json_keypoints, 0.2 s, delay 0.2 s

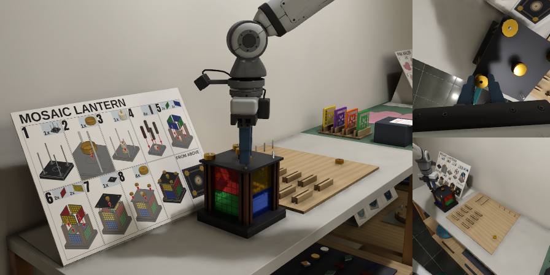R 544 347 166, 1 0 -100, 40 -92 0, 22. Camera 119 1107 423, 55 -80 -24, -83 -56 -2
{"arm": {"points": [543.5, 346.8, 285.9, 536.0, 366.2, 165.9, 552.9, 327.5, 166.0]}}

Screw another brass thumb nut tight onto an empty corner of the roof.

{"arm": {"points": [543.4, 345.9, 279.0, 538.0, 360.7, 158.9, 550.8, 331.3, 159.0]}}
